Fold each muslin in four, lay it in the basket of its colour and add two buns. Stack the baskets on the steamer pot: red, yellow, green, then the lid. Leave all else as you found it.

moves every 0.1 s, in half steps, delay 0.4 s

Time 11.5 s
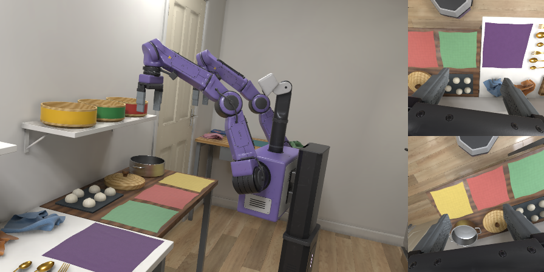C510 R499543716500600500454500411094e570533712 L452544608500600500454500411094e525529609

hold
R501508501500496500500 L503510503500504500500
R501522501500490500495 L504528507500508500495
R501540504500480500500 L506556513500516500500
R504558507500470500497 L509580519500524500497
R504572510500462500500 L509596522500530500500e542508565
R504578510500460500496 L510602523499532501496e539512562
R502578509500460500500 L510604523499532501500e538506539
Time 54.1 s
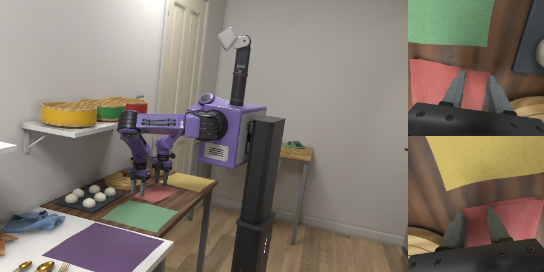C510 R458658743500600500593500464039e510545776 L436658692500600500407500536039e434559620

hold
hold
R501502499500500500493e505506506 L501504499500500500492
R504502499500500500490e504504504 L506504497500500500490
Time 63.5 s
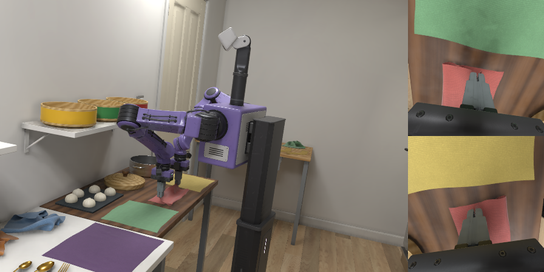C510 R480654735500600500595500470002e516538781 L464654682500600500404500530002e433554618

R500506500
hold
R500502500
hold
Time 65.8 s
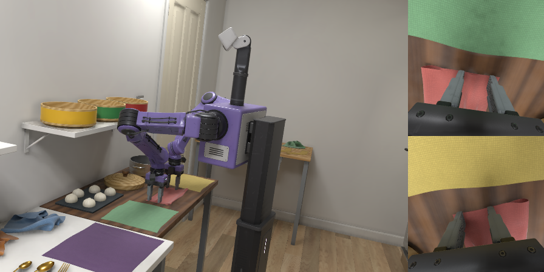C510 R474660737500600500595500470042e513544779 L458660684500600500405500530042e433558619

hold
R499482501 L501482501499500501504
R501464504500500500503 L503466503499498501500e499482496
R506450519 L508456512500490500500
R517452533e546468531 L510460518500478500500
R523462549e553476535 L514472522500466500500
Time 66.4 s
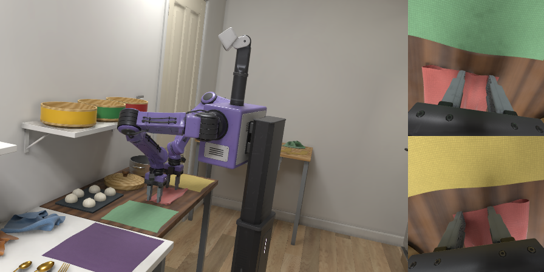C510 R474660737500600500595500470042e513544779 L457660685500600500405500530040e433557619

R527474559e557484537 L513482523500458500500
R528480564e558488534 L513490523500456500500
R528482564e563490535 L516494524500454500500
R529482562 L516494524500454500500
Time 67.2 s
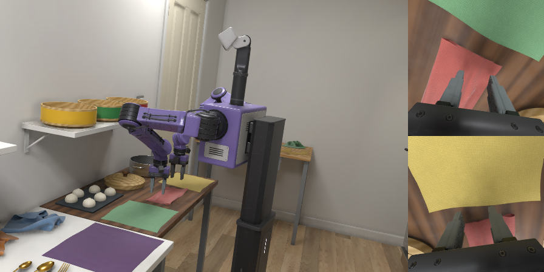C510 R480648752500600500595500470045e531536790 L461651691500600500400500495044e434552625

R529482565e568502519 L516494524500456500500e506500524
R528482564e569506516 L514494525500454500500e504496529
R529484562 L517494525500454500500e507492529
R529482562 L517494525501454501500e508492530
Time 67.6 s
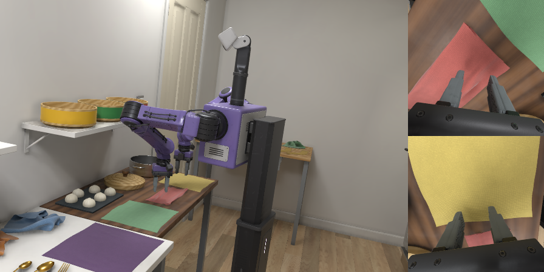C510 R485645762500600500595500470045e539535793 L463650695500600500404500471044e434551630

R531482564 L517494525501454501500e507492526
R531484564 L516496524500454500500
R529482565 L514496522501454499500
R526482562 L513498521501456499500
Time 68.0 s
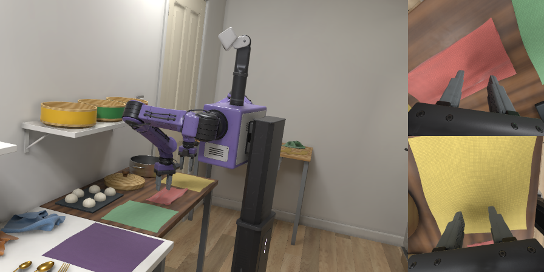C510 R489642773500600500595500470045e552535796 L466649699500600499416500446044e436551634

R525482561 L512502519500456500500
R525484555e552524499 L514508522500454500500e510504529
R524486554 L514516522500456500500e510510526
R519490542 L513522518500462500500e510518526
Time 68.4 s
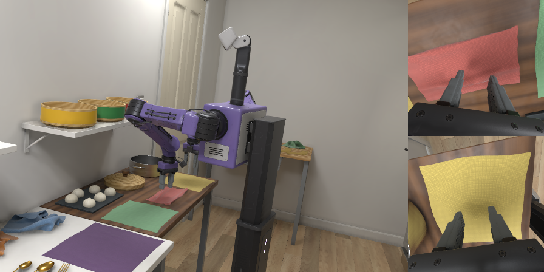C510 R495639784500600500595500470045e563537797 L469649703500600500434500425044e437549640

R514492530 L508522512500472500500
R506494516 L505514506500482500500
hold
R500500500
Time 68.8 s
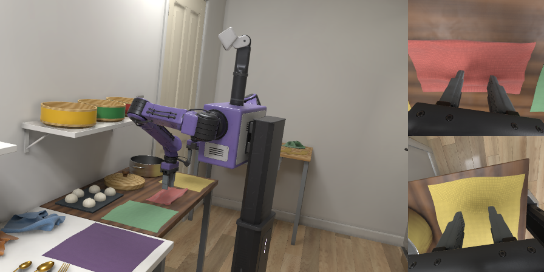C510 R499636795500600500595500470045e573541797 L471650707500600500458500409044e439549644

hold
L500500500
L500504500
L500518500
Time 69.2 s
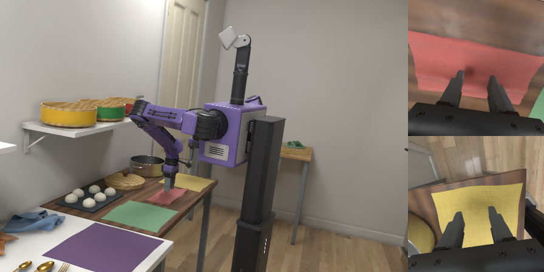C510 R501635799500600500595500470045e575542797 L472653709500600499470500404044e440551647

L499532499
L499536499
L500530500
L499522501
L500518500
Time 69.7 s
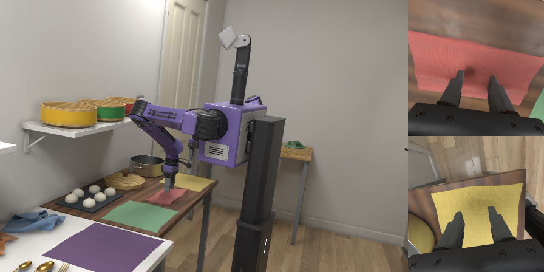C510 R501635799500600500595500470045e575542797 L472653709500600500470500404044e440551647

hold
L500504500500500500497
L500504500500500500496
hold
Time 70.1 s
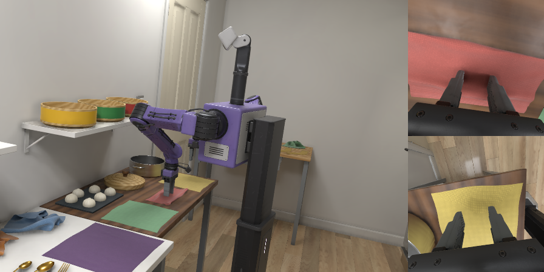C510 R501635799500600500595500470045e575542797 L472659709500600499470500404044e441555649

L499504499500500500503
hold
hold
L500504500500500500496
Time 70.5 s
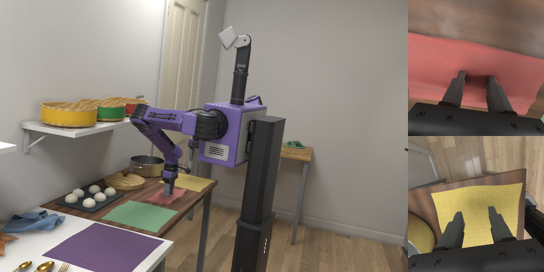C510 R501635799500600500595500470045e575542797 L472660709500600500470500405040e441555649

hold
hold
hold
L500504497500500500493
Le497510494
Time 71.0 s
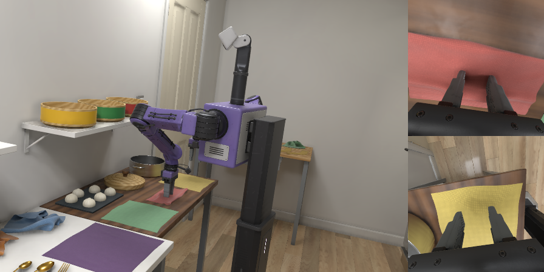C510 R501635799500600500595500470045e575542797 L472660709500600500470500405036e441555649

hold
hold
hold
hold
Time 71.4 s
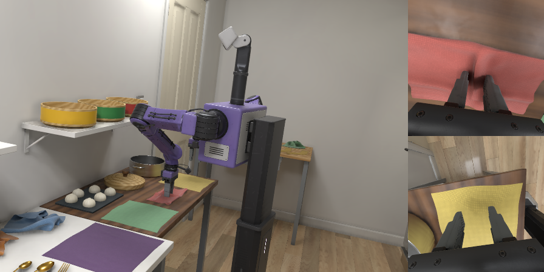C510 R501635799500600500595500470045e575542797 L472660709500600500470500405029e441555649

L500504500500500500494
hold
hold
hold
L499504499500500500493
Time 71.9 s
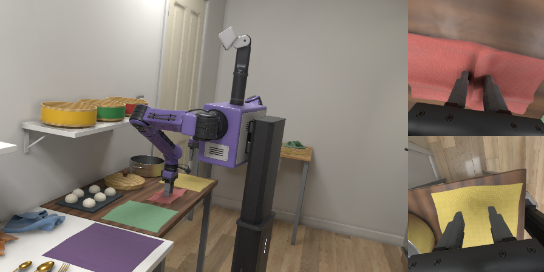C510 R501635799500600500595500470045e575542797 L472660709500600500470500405029e440556648

hold
hold
hold
L499504499500500500494
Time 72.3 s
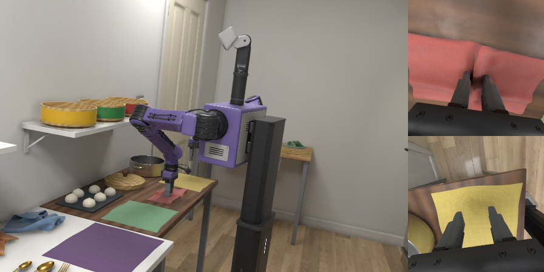C510 R501635799500600500595500470045e575542797 L472660709500600500470500405024e441556648

hold
hold
hold
L500504500500500500495
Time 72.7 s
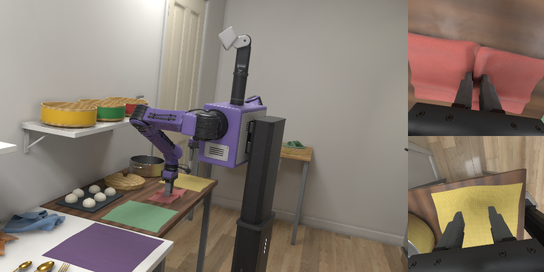C510 R501635799500600500595500470045e575542797 L472660709500600500470500405012e440556648

hold
hold
hold
L500504500499500499495
hold
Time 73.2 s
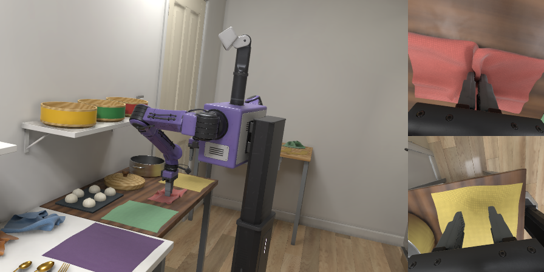C510 R501635799500600500595500470045e575542797 L472660709500600500470500405010e440556648

hold
hold
hold
hold
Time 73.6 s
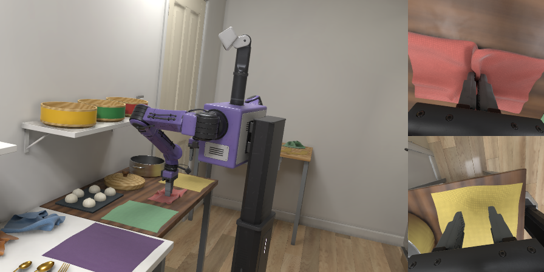C510 R501635799500600500595500470045e575542797 L472660709500600500470500405009e441556648

L500502500
L500500500
hold
L499498499
L499494499
L499486499
L500476500
L500466500
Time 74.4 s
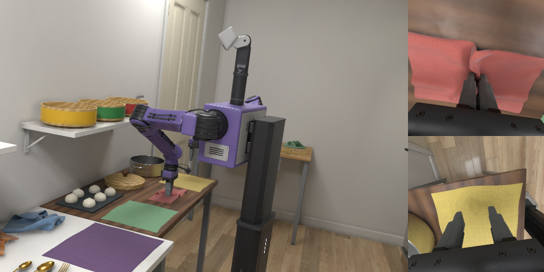C510 R501635799500600500595500470045e575542797 L472660709500600500470500405008e441556648

L501456499
L501448499e496470490
L501442499
L500438500500500500500
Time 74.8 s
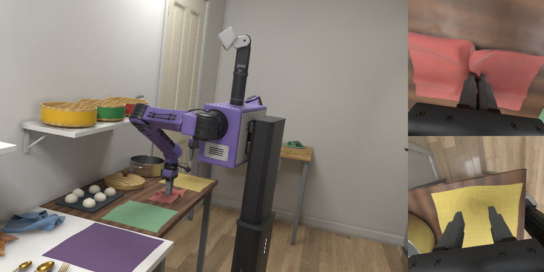C510 R501635799500600500595500470045e575542797 L472658709500600500470500405008e440554648

L499434501
L500432500e501458486
L500430500e500460482
L501430499e500462479
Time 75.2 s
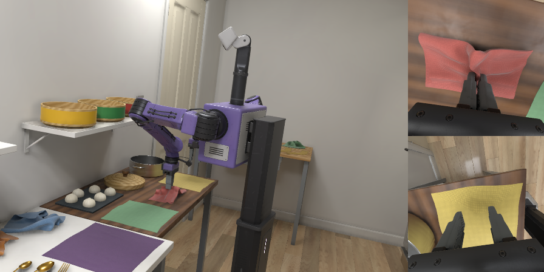C510 R501635799500600500595500470045e575542797 L472649709500600500470500405008e440549646

L500434500e502464485
L500440500e504466486
L500452500e503472489
L500464500e502480490
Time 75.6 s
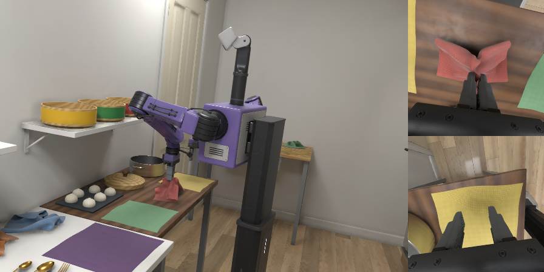C510 R501635799500600500595500470045e576543797 L472638709500600500470500405008e439541643

L501480499
hold
hold
hold
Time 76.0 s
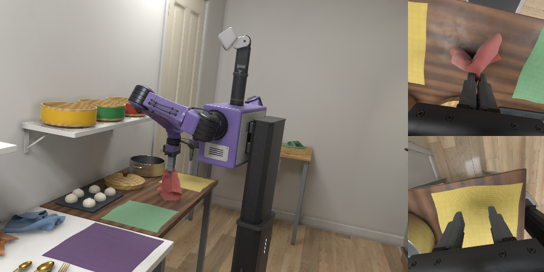C510 R501635799500600500595500470045e576543797 L472627709500600500470500405008e440535640

hold
L500500500
hold
hold
